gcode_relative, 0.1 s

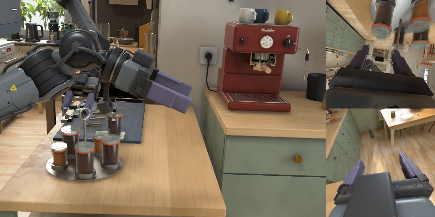R 526 -291 1134, 93 -9 -36, -10 -100 1, 94. L 217 188 958, -18 -78 -60, 98 -21 -2, 63. Base. Camera 472 -960 1302, 2 96 -28, 100 -1 4

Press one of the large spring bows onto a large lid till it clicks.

T2 G91 G1 X-1.6 Y-1.5 Z-7.7 A-0.1 B0.1 C-0.4 S53.0
